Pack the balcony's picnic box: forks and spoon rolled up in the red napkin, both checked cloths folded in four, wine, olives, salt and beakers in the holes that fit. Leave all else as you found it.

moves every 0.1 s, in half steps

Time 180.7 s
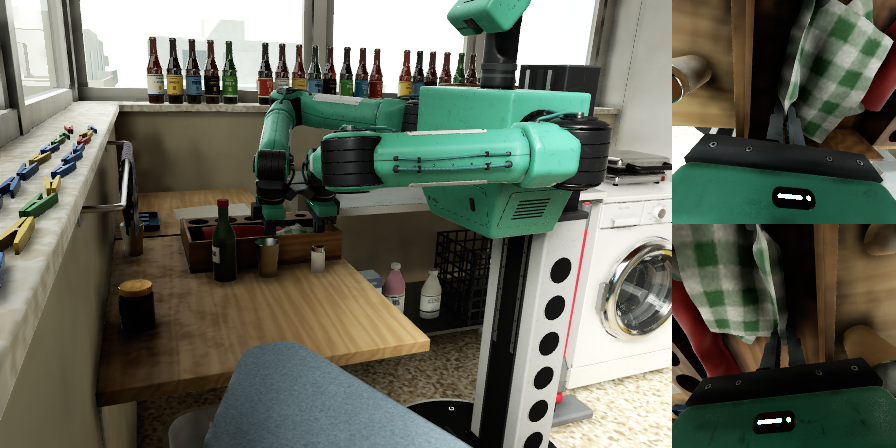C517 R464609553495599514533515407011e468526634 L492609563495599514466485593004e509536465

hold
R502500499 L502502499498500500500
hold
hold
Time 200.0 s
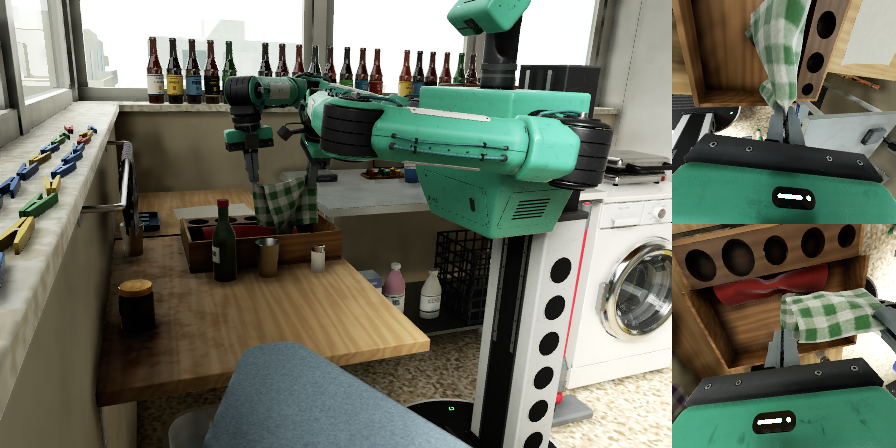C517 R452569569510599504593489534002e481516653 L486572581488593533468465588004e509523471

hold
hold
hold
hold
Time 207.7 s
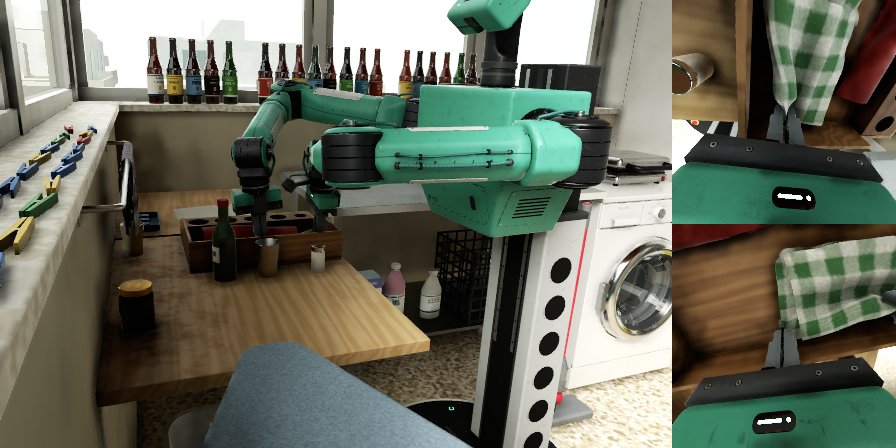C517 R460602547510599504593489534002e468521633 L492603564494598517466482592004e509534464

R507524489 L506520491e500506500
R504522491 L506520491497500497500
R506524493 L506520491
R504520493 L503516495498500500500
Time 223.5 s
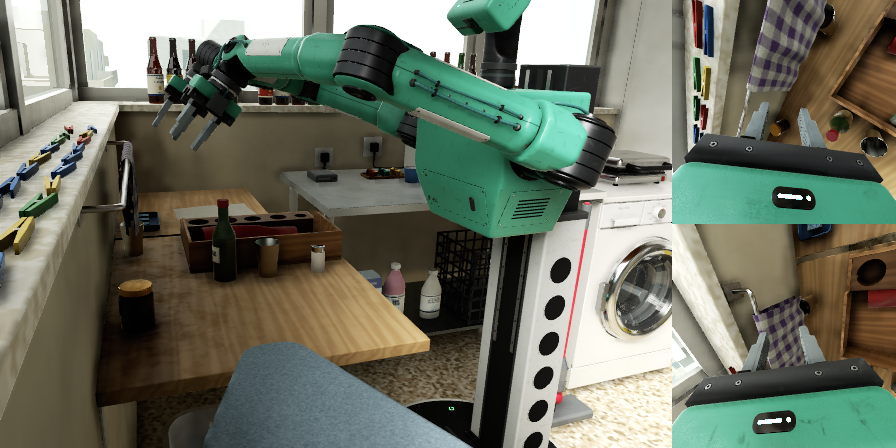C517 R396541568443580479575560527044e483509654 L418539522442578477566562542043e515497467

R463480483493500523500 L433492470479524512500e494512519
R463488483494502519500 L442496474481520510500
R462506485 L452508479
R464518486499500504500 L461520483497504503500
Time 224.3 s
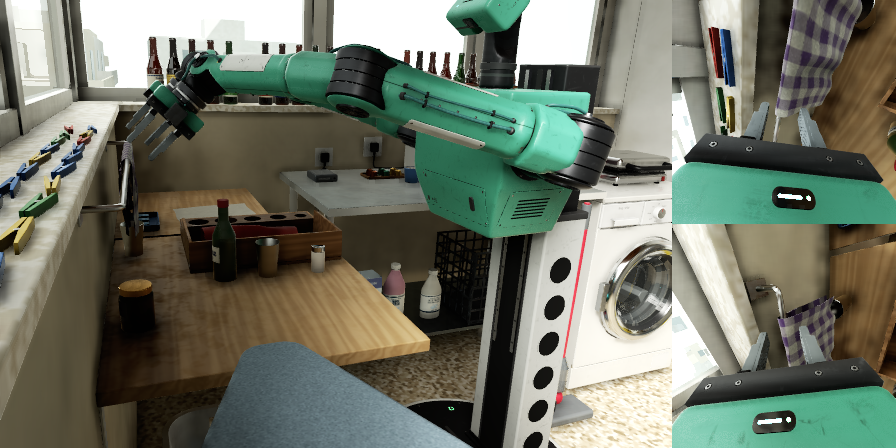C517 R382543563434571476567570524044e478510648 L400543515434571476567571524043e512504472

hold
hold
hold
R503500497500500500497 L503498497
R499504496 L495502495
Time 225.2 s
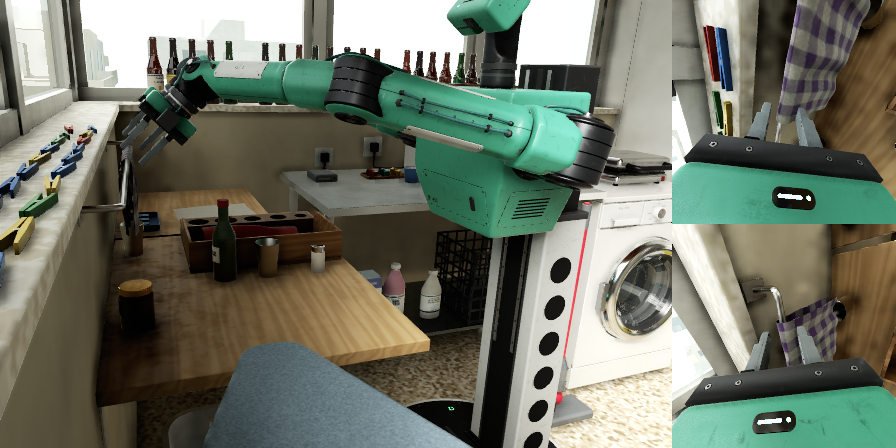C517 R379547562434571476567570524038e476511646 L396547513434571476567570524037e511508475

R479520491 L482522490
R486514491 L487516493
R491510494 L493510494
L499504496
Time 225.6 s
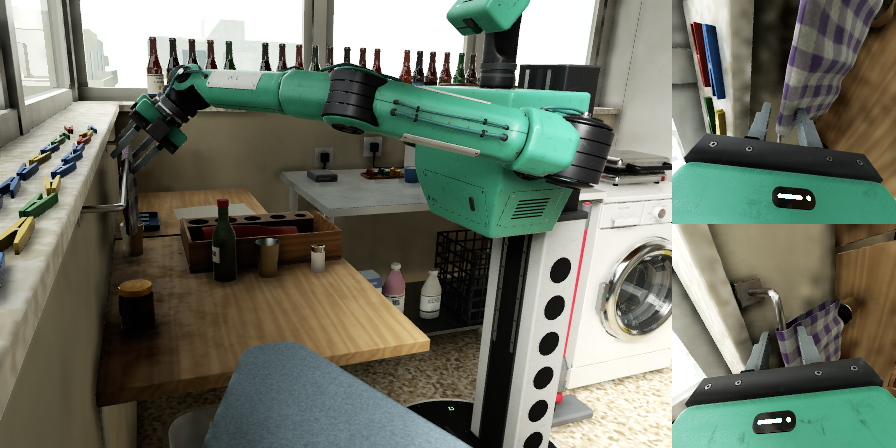C517 R375551560434571476567570524038e474513643 L392551512434571476567570524037e510512478

R502500500500500500497
R502496499500500500497
hold
L504498499
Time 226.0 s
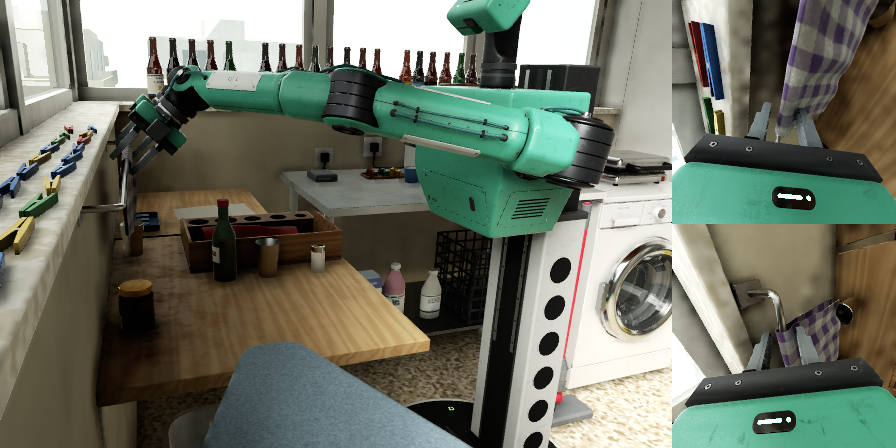C517 R375551560434571476567570524035e474513643 L392551511434571476567571524037e510512478

R504498499500500500497 L504498499500500500497
R504498499500500500496 L504498499500500500496
hold
R502498499500500500497 L504498499500500500497
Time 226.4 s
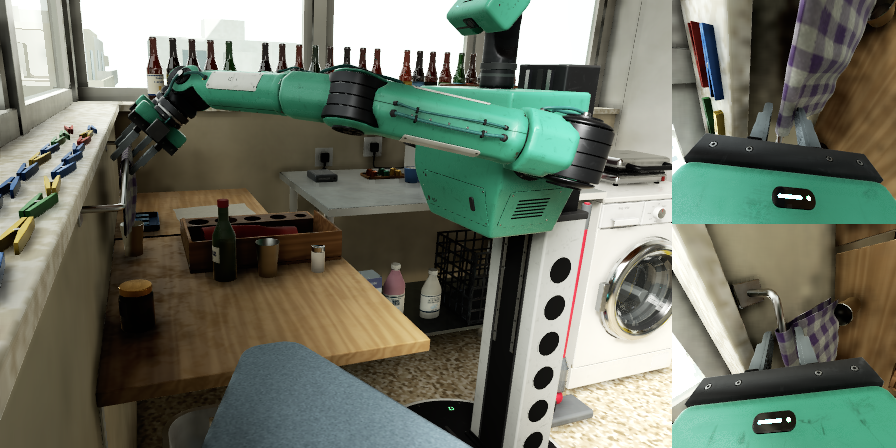C517 R375551560434571476567570524031e474513643 L392551511434571476567570524033e510512478

hold
R504496499500500502497 L504498499500500500497
hold
R504496501500500500497 L504496499500500502497
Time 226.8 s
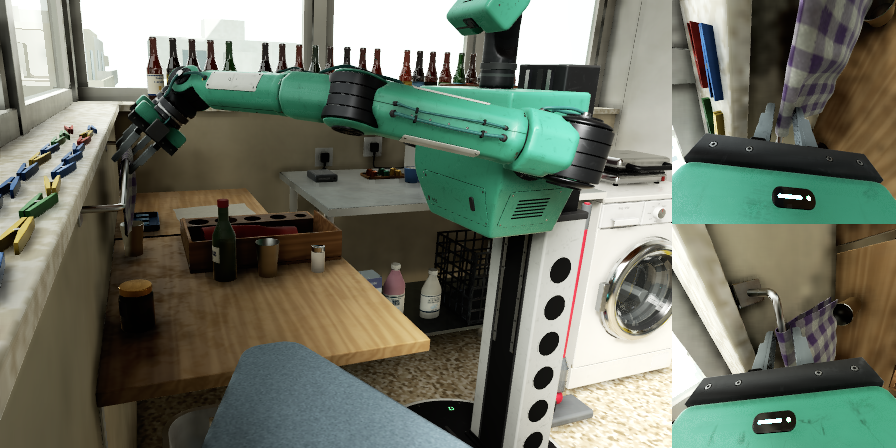C517 R375551560433571476566571524025e474513643 L392551512434571476567570524027e510512478

hold
R502498499500500500497 L505498497502500500497
hold
R502498499502500500497 L504498499500500500497
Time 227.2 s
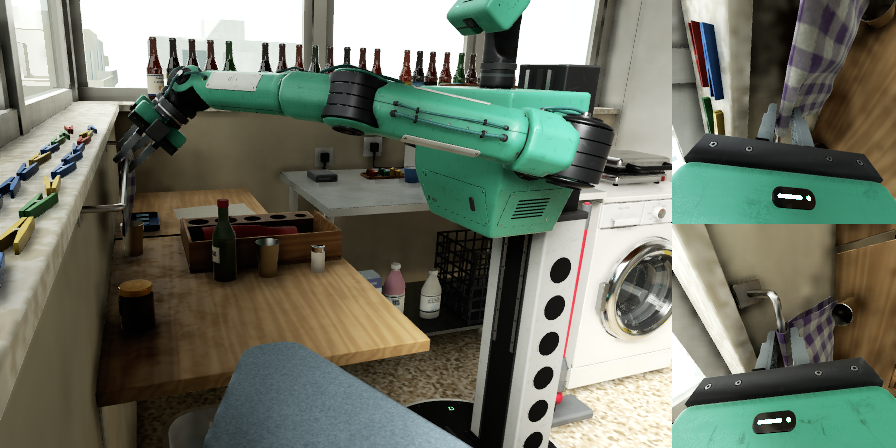C517 R375551560434571476567571524019e474513643 L392551511434571476567571524021e510512478

hold
R504496499500500500497 L504496499500500500497
hold
R502496499500500500497 L505498497500500500497
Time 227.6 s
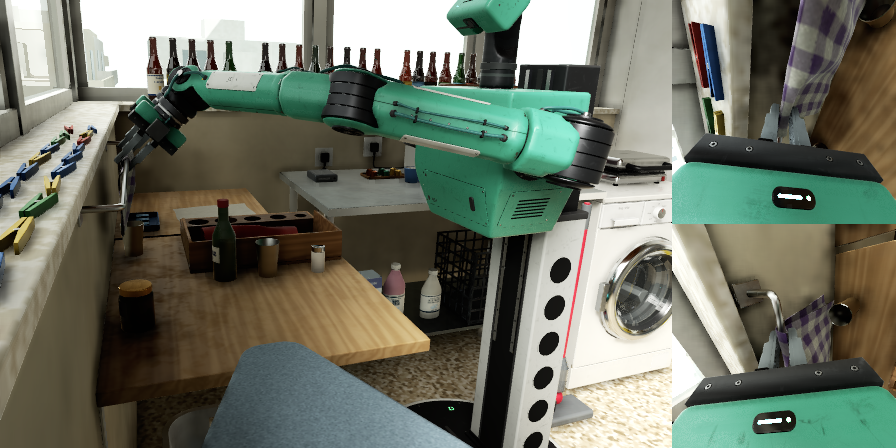C517 R375552560434571476567570524013e474513643 L392551512434571476567570524015e510512478

hold
hold
R502496499500500502496
R502496499500500502509
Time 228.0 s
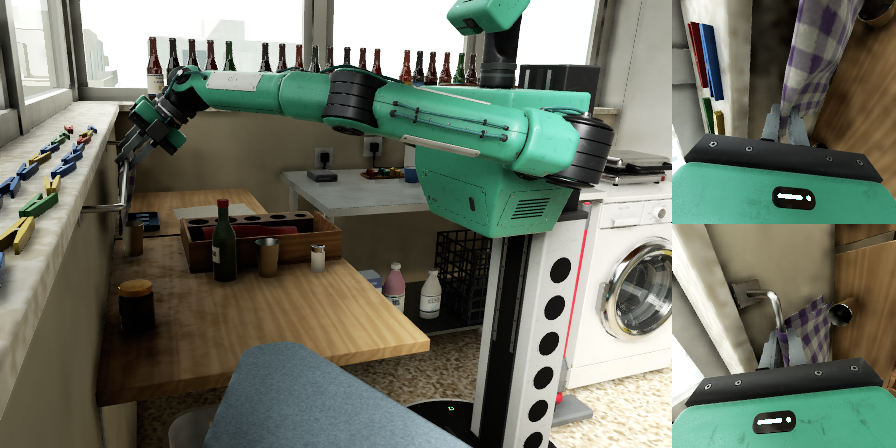C517 R375552560434571476567570525012e474513643 L392551512434571476567570524013e510512478

hold
hold
hold
hold
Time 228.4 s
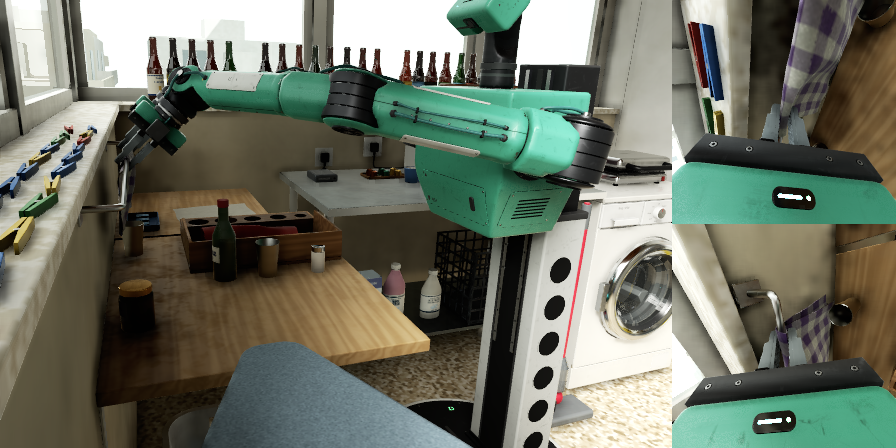C517 R375552560434571476567571524013e474513643 L392551512434571476567570524013e510512478

hold
hold
L505496497
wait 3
R504494499 L507494497
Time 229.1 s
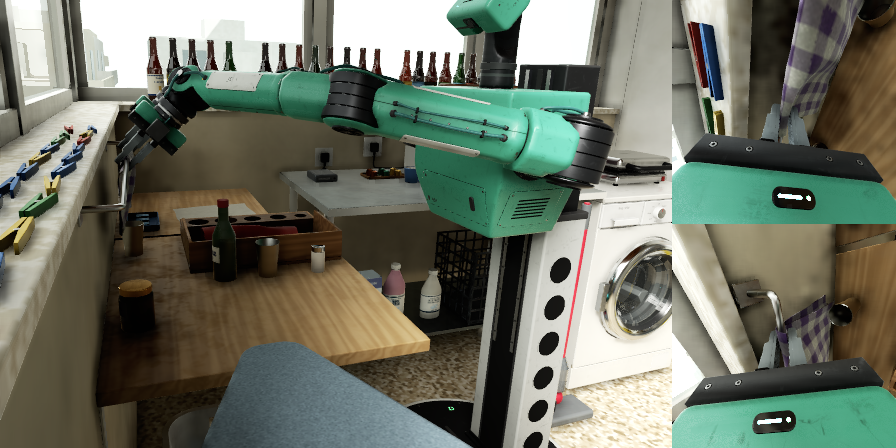C517 R375552560434571476567571524013e474513643 L392551512434571476567570524013e510512478

R504492499
R506490499 L509492498
R508490500 L511490498
R508488500 L510490500
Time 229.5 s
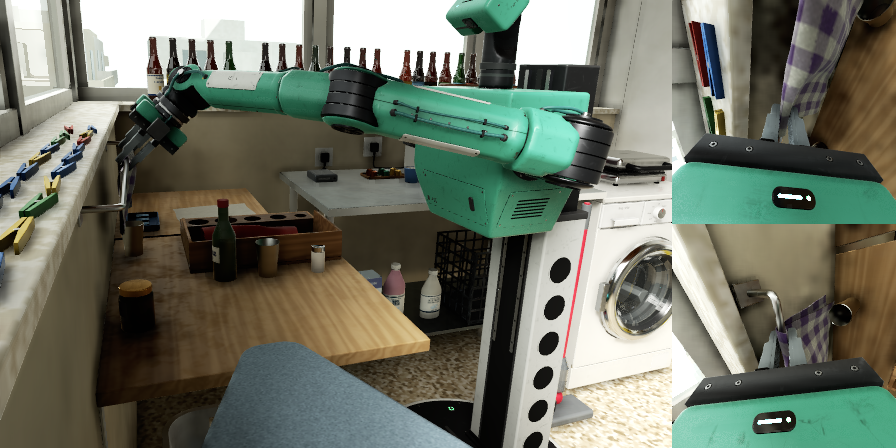C517 R375551561434571476567570524013e475513643 L393550512434571476567570524013e510512477

R508488500 L510490500
R508488500 L510490500
R508490500
R508490500 L508492500
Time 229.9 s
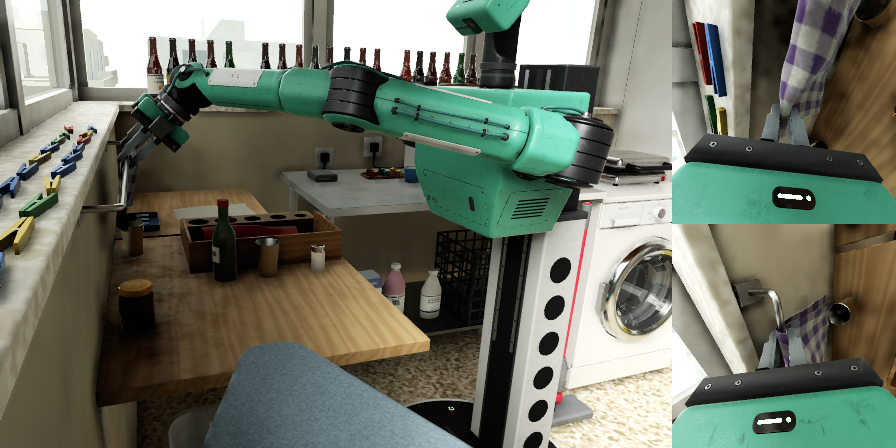C517 R376550561434571476567570524013e475513644 L393550512434571476567570524013e510511476

R508490500 L510492500
R508490500 L510490500
R508490500 L510490500
R508490502 L510490502
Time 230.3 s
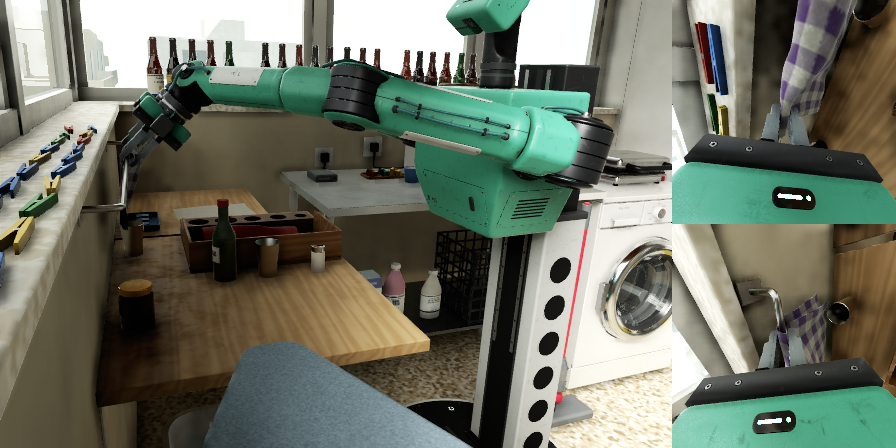C517 R377549561434571476567570524013e476512645 L394549512434571476567570524013e511510475

R508490502 Le502498511
R508488500 L508492500
R508488500 L510492500
R508488500 L510492500
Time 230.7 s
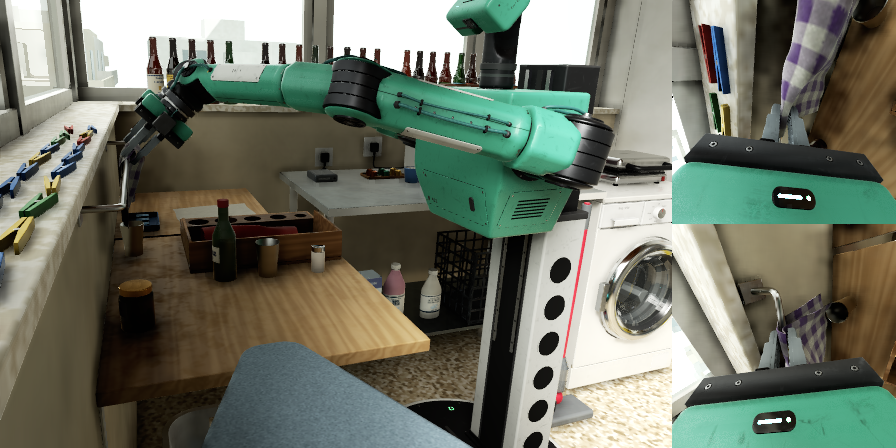C517 R378548562434571476567571524012e476512645 L395547513434571476567570524012e511508475

R506494499500500500497 L508494500500500500497
R506498499 L506494499
R506496501500500500497 L508494500
R508492502 L510494500500500500497
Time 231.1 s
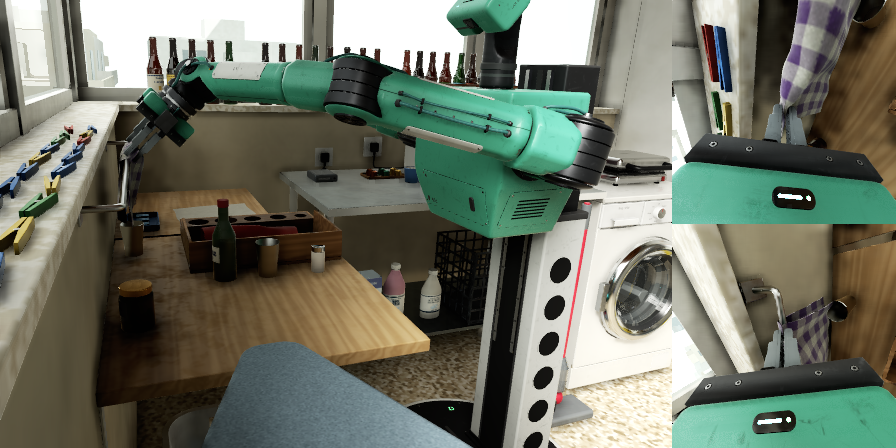C517 R379547562434571476567571524003e476512646 L396547513434571476567570524008e511507475

R510492502 L510492500
R508492500 L508492500
R508492500 L508492500
Re499494496
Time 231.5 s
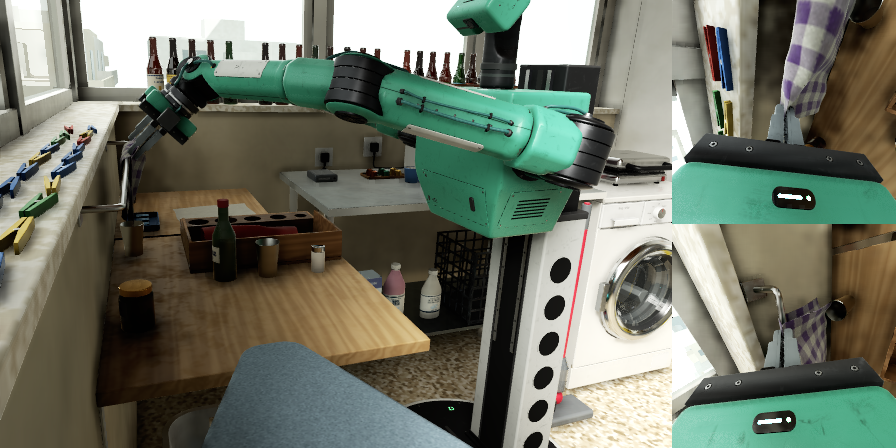C517 R380546562434571476567571524003e477512647 L397546513434571476567570524003e512507474

hold
hold
hold
hold
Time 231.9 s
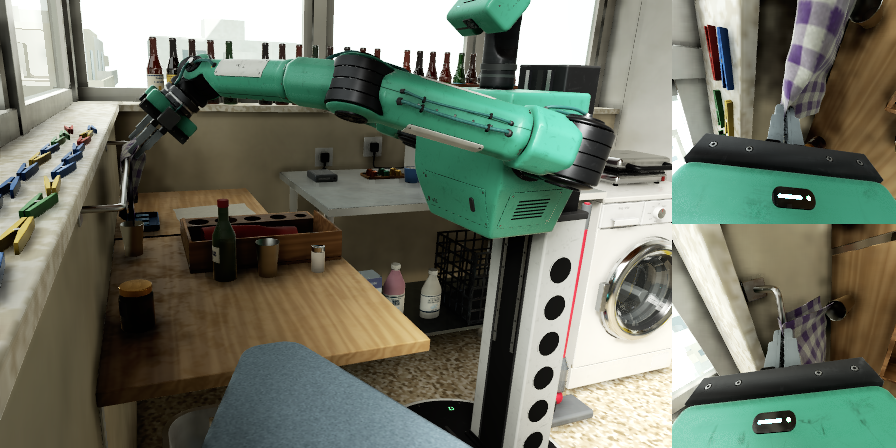C517 R380546562434571476567571524002e477511647 L397545513434571476567570524003e512507474

hold
hold
hold
hold
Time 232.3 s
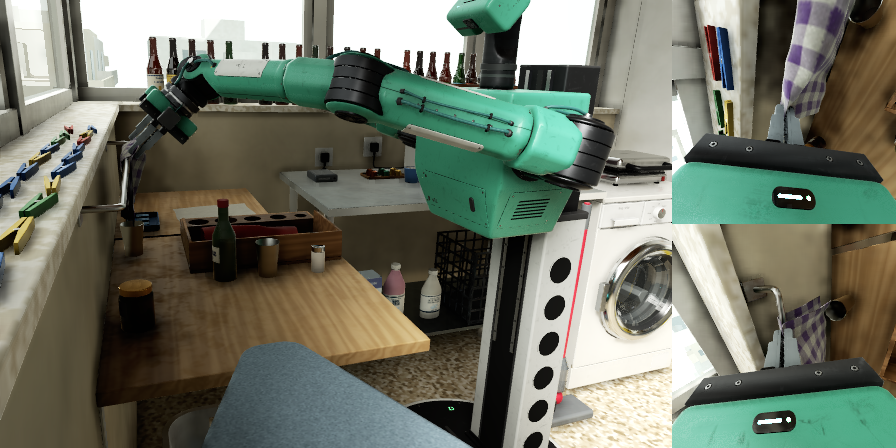C517 R380546562434571476567571524002e477511647 L397545513434571476567570524003e512507474

hold
hold
hold
hold
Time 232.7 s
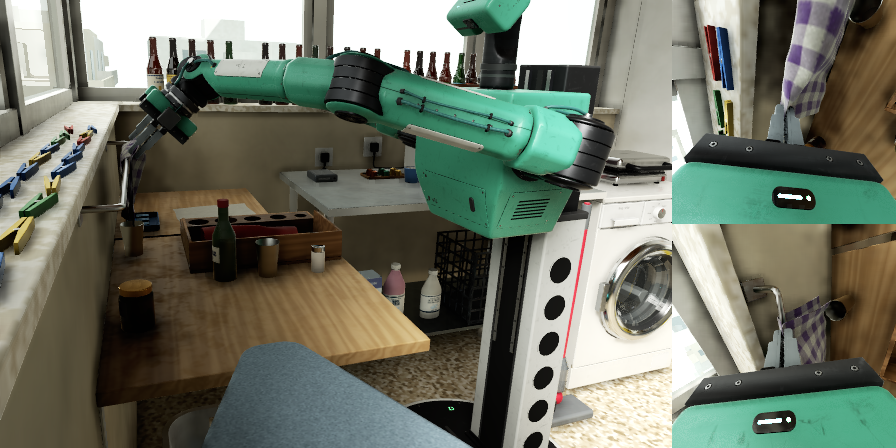C517 R380546562434571476567571524003e477511647 L397545513434571476567570524003e512507474

hold
hold
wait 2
R506490501 L508492500
R512484503 L514486501
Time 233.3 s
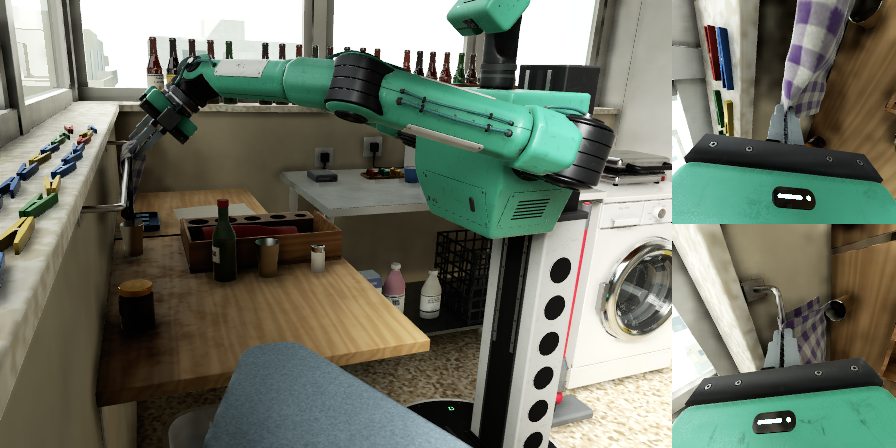C517 R380545562434571476567571524002e477511647 L398545513434571476567570524003e512506474

R519472505 L521474505
R523464505 L527468508
R527460506 L531462509
R529458509500500498500 L531456507
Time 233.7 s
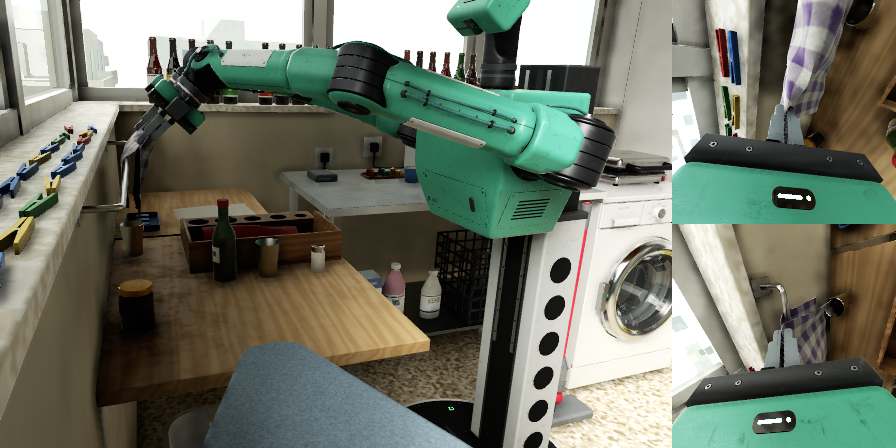C517 R384539564434571476567571524002e479509649 L402539515434571476567570524003e513502471

R531450509501500496500 L533450508503500497500e511470498
R532444512503500495500 L535446510e510468502
R536442512503500495500 L537442511501500494500e514470503
R540442513501500494500 L541444509501500494500e512472503
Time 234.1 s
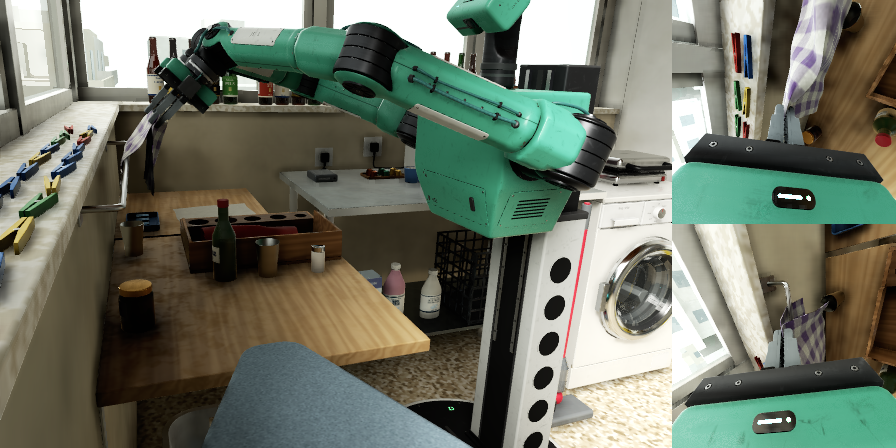C517 R390529566436573477569568525002e482506651 L408529517436573477569568525003e516495470

R544444514501500494500 L545444508501500494500
R551446512503500495500 L552446508504500493500
R559450510504500493500 L560448506504500493500
R562454506504500493500e513480507 L566456501502500492500
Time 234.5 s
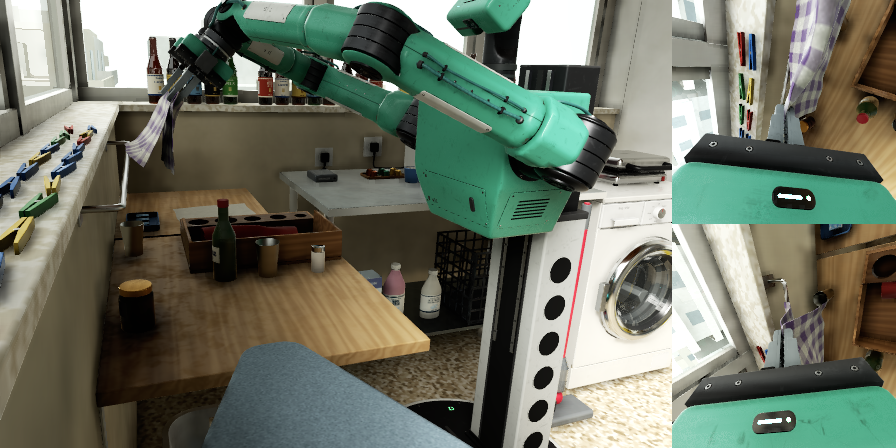C517 R400518569439576478572565526002e485503654 L418518519439576478572564526003e519488467

R553468494502500492500e508480500 L556468488502500492500
R544484479502500492500 L547484476504500491500
R539498456504500491500 L540498452504500491500e514494448
R540502433504500491500 L541502431502500492500e520494431
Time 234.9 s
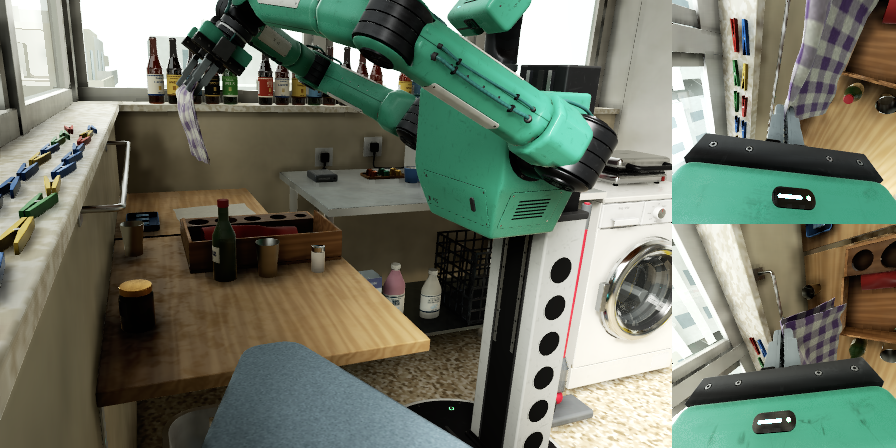C517 R409514566444580480575560527002e486499653 L428514515444580480575560528003e523484458

R547502412504500493500 L547504412502500492500e528498414
R553504404504500493500 L553504404504500493500e532504407
R552504401502500492500 L552506401504500493500e536508408
R549506403502500492500 L549506403502500492500e536512416
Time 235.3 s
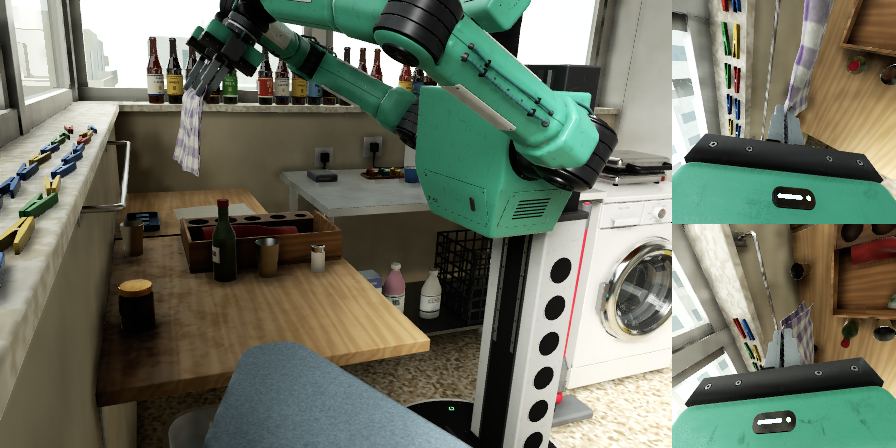C517 R419515547448584482579555529002e480492641 L438515495448583482578555529003e530483439

R543510405502500492500 L544510406502500490500e537516422
R540512407502498492500 L540510409502500492500e537516429
R537512404502498492500 L536512406502500492500e541520429
R537514404501500494500 L535516403504500493500e542522432
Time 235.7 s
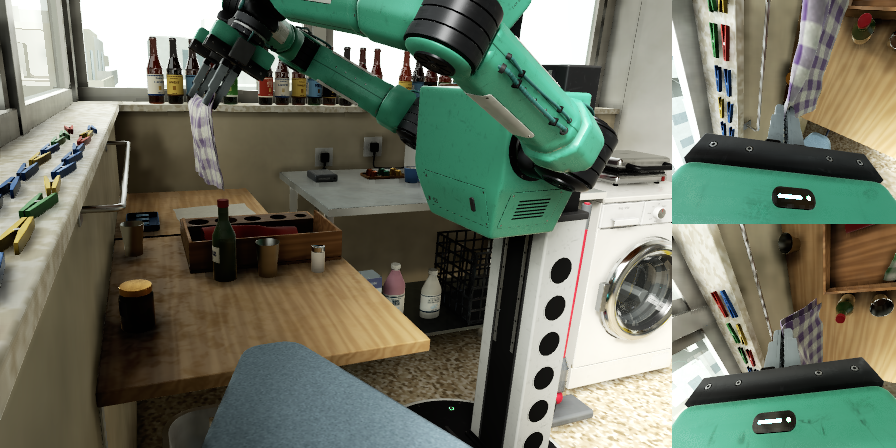C517 R427518527453587483582550530002e476487625 L446518476453586483581550529003e539486422

R535518403503500495500 L533518403504500493500
R529522408503500495500 L530522406502500492500
R526526416502500492500 L525526418502500492500
R521530427502500492500 L521530429501498494500
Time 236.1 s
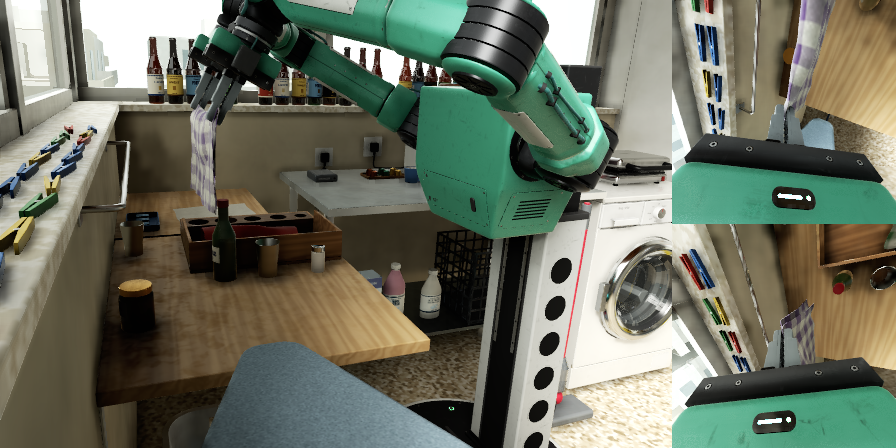C517 R433523508457589485584545530002e472485608 L452523456457589485584545530003e548492409

R516538438502500492500 L516538440501500494500e524526467
R514548448502500492500 L512548447502500492500e519528472
R511564453502498492500 L511562453502500490500e512534474
R508574459502498492500 L508572457502500490500e510540476
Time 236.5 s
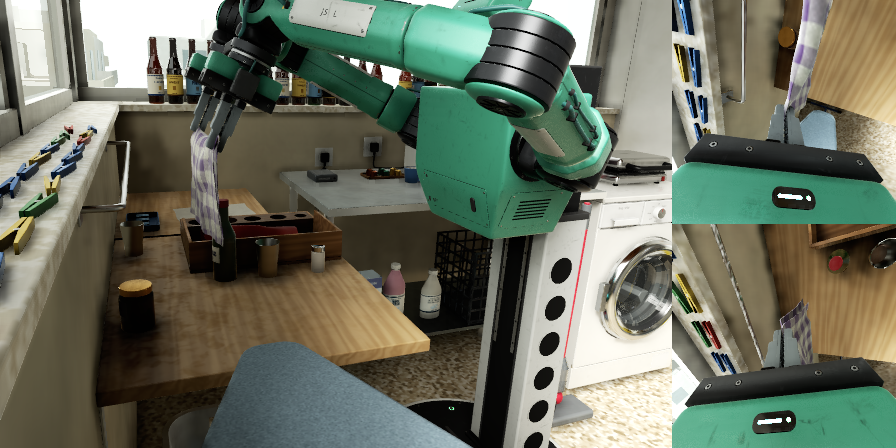C517 R436533496463592487586540531002e470488595 L454533445462592486586540531003e553498403

R504578466502500492500 L504576466504500493500e505540481
R503572476501500494500 L503572476504500493500
R501564486501500494500 L503566486501498494500
R502560492501500494500 L500558492501498494500
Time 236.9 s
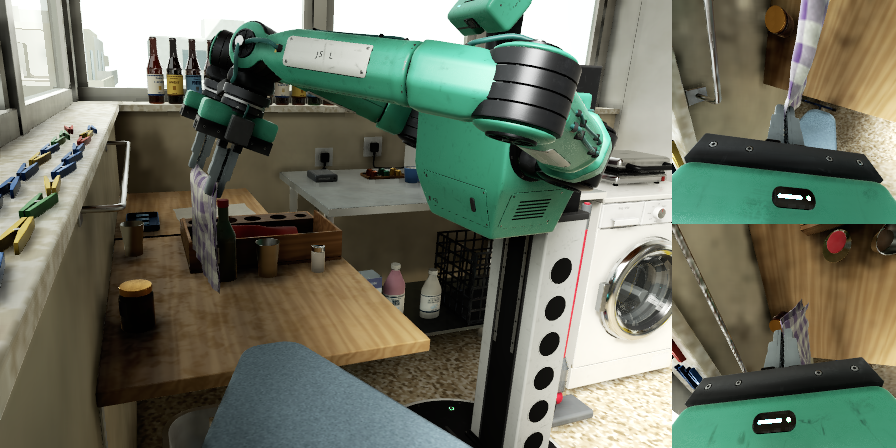C517 R436549490467594488588535532002e467495589 L455549438467594488588535532003e554505399

R499554494501500494500 L499554496501500494500
R499550496501500496500e493522484 L499550496
R500540498501500496500 L500542498501500496500
R502526500 L502526500
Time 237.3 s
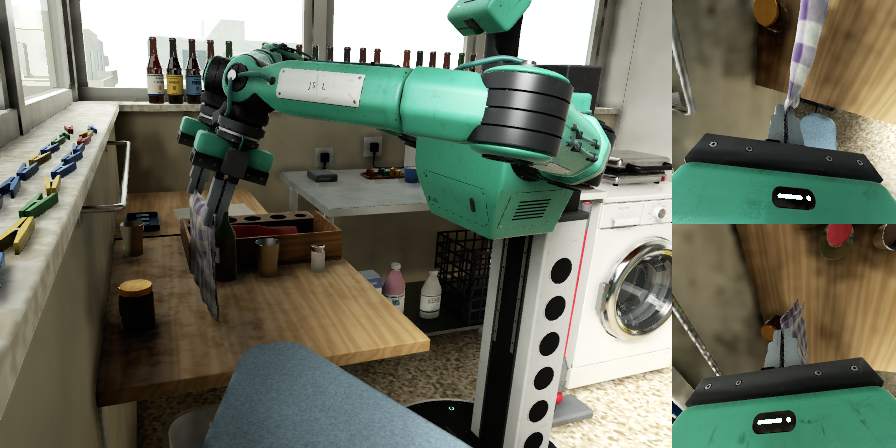C517 R436560488471595489589531532002e465499587 L454560437470595489589532533003e553511398

R501512502 L501512502
hold
hold
hold
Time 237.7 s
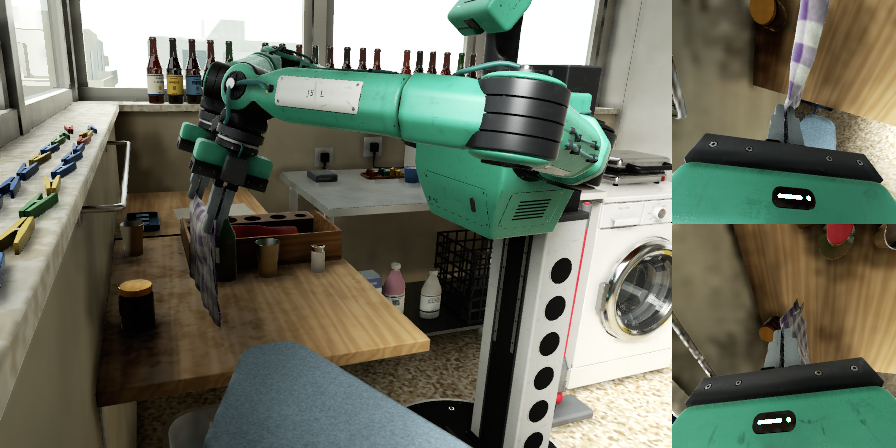C517 R436562489471595489589531532002e465500587 L454562437471595489589531533003e552512398

hold
hold
R501498504 L501496504
L501496506
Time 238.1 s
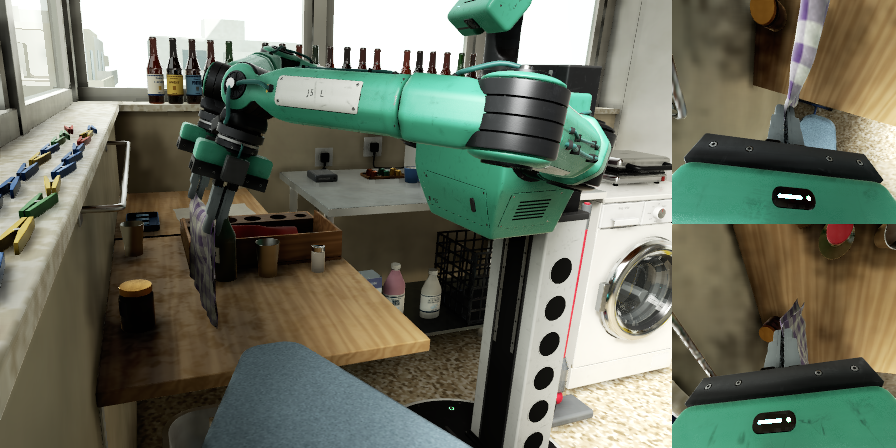C517 R436562489471595489589531532002e465500587 L454562437471595489589531533003e552511398

hold
hold
hold
hold
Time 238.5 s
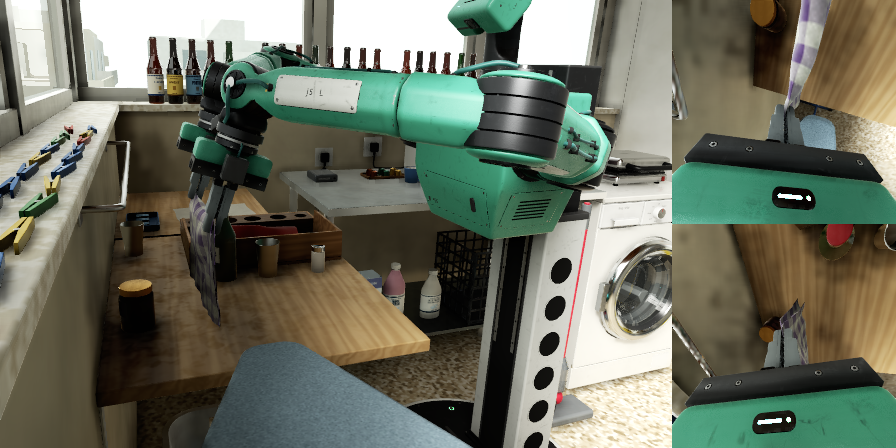C517 R435562489471595489589531532002e465500587 L454562438471595489589531533003e552511399

hold
hold
hold
R504512501 L502512499
R504528499 L505526495e499512498
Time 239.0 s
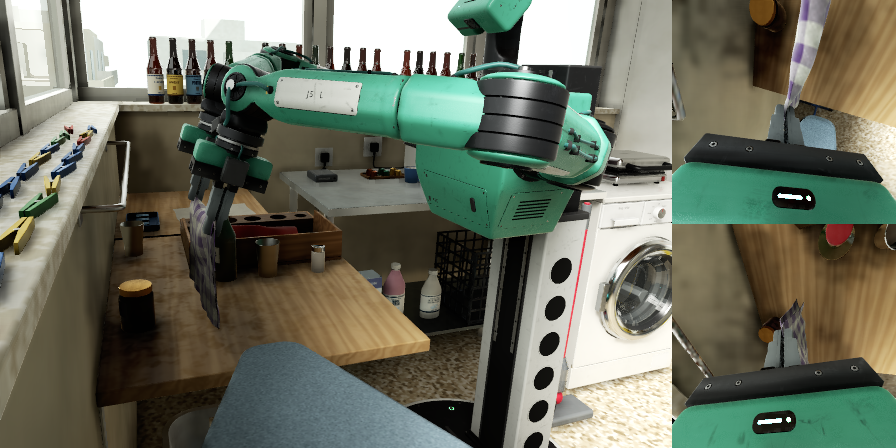C517 R436563489471595489589531532002e465501587 L454564437471595489589531533003e552512398

R505544495 L506542491e503514495
R508550494 L509550490
R515548495500500502500 L516550491500500502500
R523542497499500504500 L523542497499500504500
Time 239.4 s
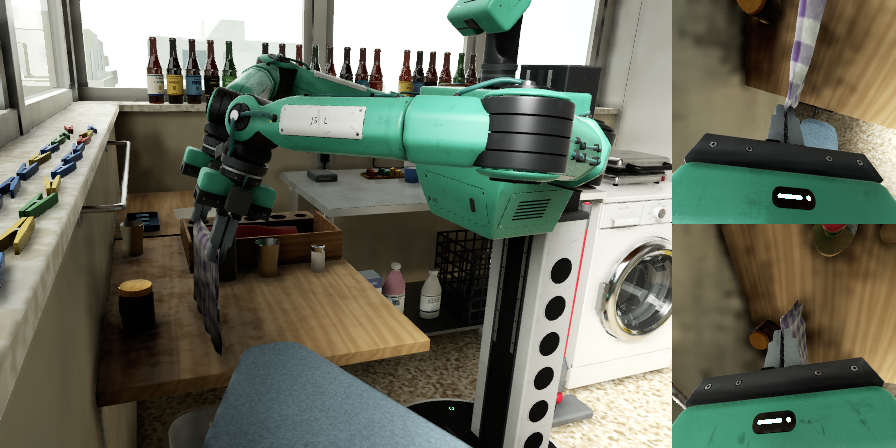C517 R438574487470595489589532532002e463505585 L457574435470595489589532532003e554516396

R533536501499500506500 L532536503499500504500
R539534507499500506500 L539534507499500506500
R544528512497500505500 L544528512497500505500
R549526518497500505500 L549526518497500505500
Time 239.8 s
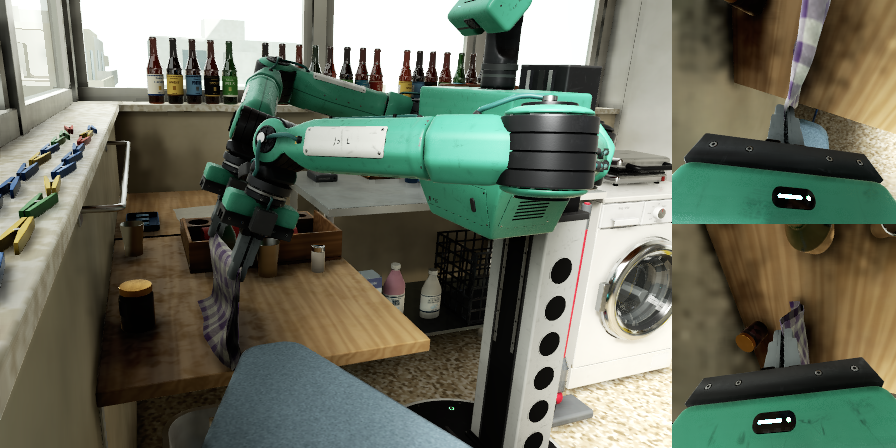C517 R446581489466593488588536532002e463507586 L465581437466593488588536532003e559519392

R551522520498500508500 L553522520498500508500
R553522520498500508500 L555522521498500508500e531508482
R555522519498500508500 L555524521497500505500e524506487
R553526520497500505500 L551526520497500505500e521510488
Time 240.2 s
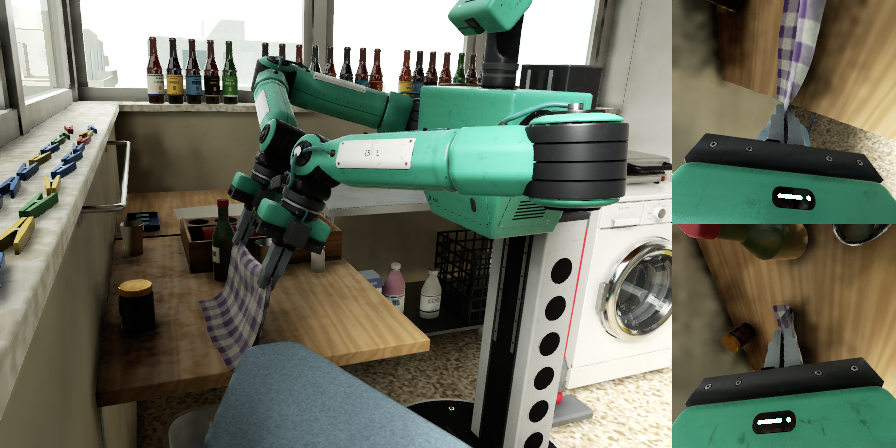C517 R457586493461591486586541531002e463507588 L476586441462591486586541531003e566521389

R549530520497500505500 L549530520497500505500e522518487
R549532520499500506500 L549532520498500508500e521520488
R549532518498500508500 L549530520498500508500
R549532520498500508500 L549532518497500505500
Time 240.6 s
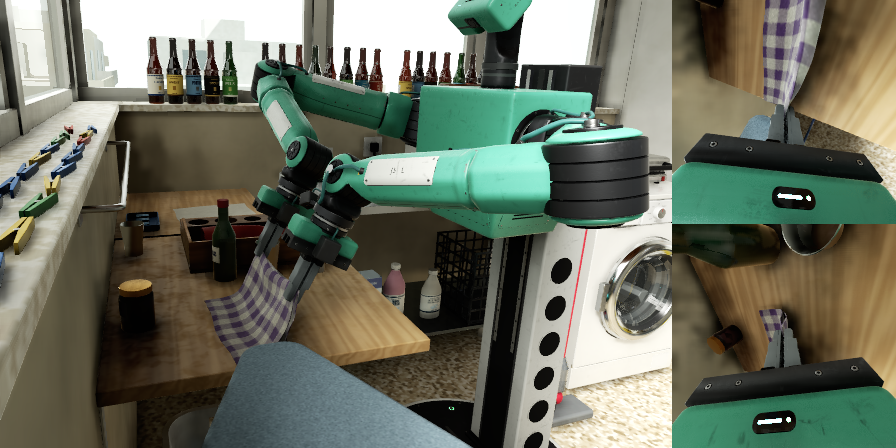C517 R467593497457589485584546531002e462509587 L486593445457589485583546530003e571525386

R545530517497500505500 L547530517497500505500
R545530517497500505500e500512482 L545530517499500506500
R545530519499500506500 L543528518499500506500
R543528516499500506500 L545530519497500505500
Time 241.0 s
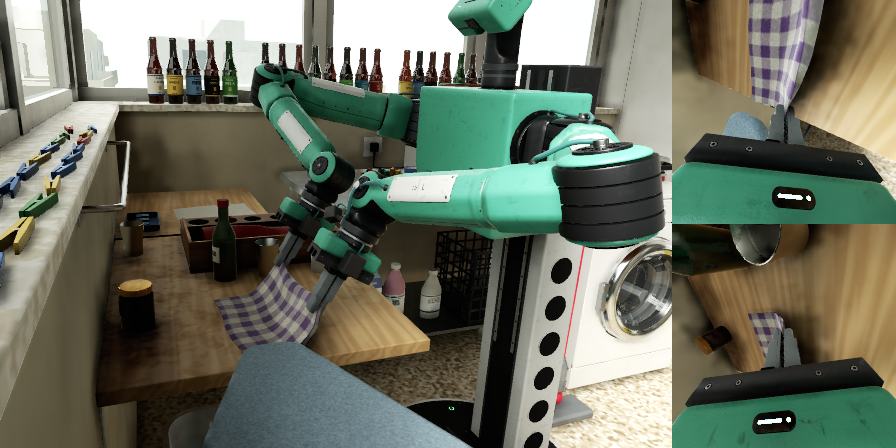C517 R476599500453587483582550530002e462511584 L495599448453587483582550530003e574529385

R543528516499502506500 L543530516
R541528518499500506500 L542528516499500504500
R542526516497500505500 L540524515499500506500e509516498
R538524515 L540524515497500505500
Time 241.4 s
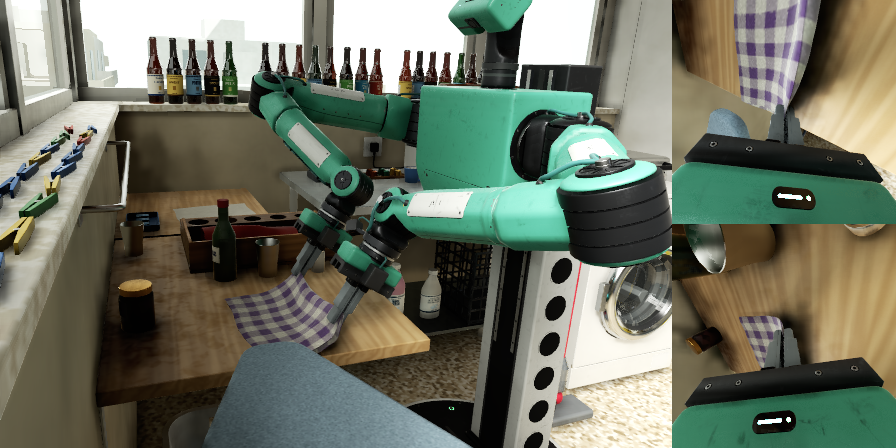C517 R485605503450585482580553529002e462516579 L504605451450585482580553529003e576534384

R536522514499500504500 L536520514497500503500
R534520514499500504500 L534520514500500502500
R534518512 L530516513500500502500
R530516511 L532514514500500502500
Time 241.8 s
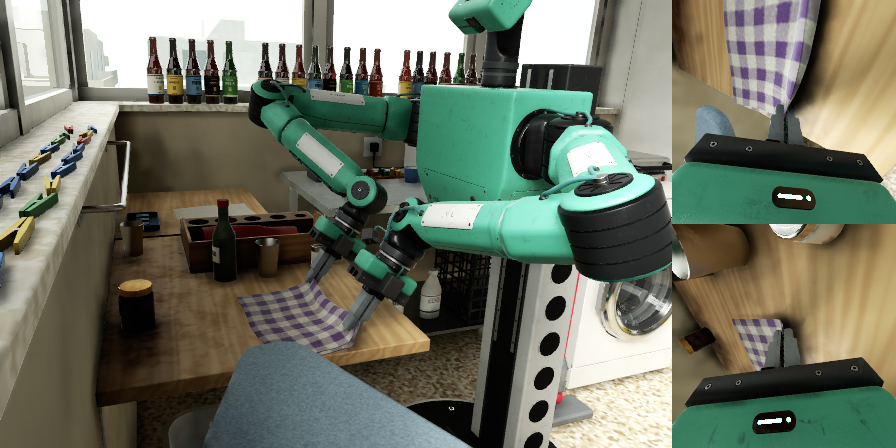C517 R492609505449584482579555529002e462520575 L510609454449584482579555529003e578538384

R528512513500500502500 L528512511
R526510512 L526512510500500502500
R522508509 L521508509
R517506506 L515504508
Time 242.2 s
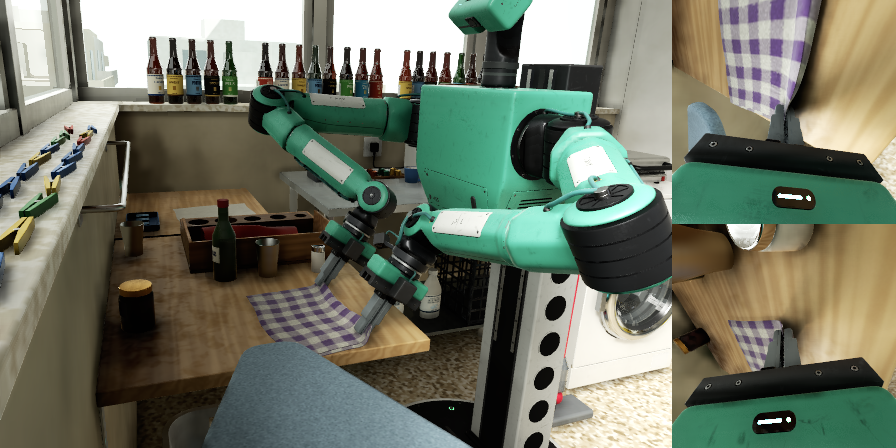C517 R496612507448583481578555529002e462524572 L515612455448583482578556529003e579541383

L509502506
hold
hold
hold
R503498505
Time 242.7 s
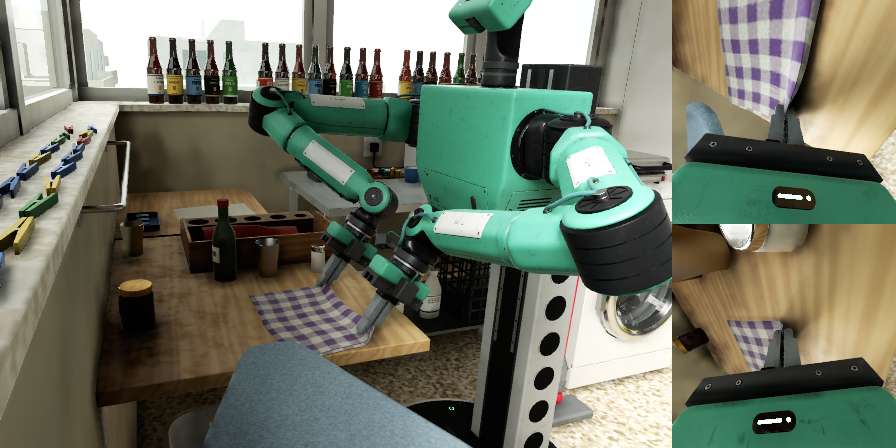C517 R497612507448583481578555529002e462524571 L516612456448583481578556528003e579541384

R504498507 L501500504
R508500508500500498500 L501500506500500498500
R510500511501500496500 L500500508
R512498511501500494500e501494504 L500498508500500498500
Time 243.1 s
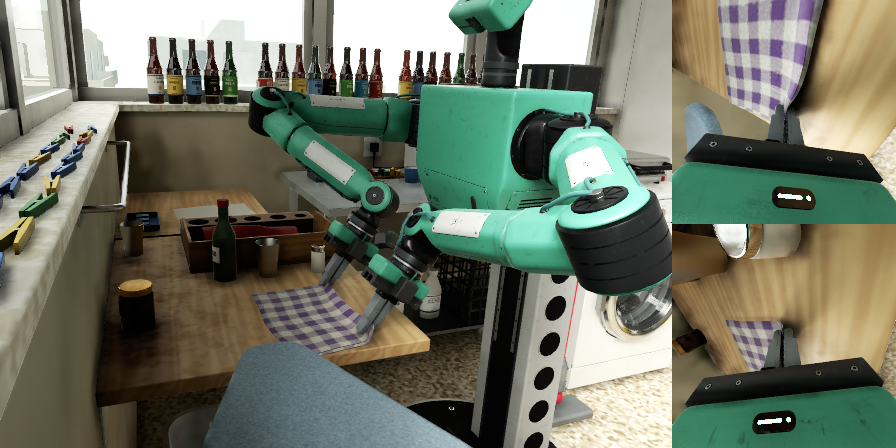C517 R499612509450584482579554529002e462525571 L516612457448584482578555529003e578541384

R512498511 L502498509501500496500e487492503
R512498511501500496500 L503498507
R512498511501500494500 L502500509
R510500509 L500500508500500498500
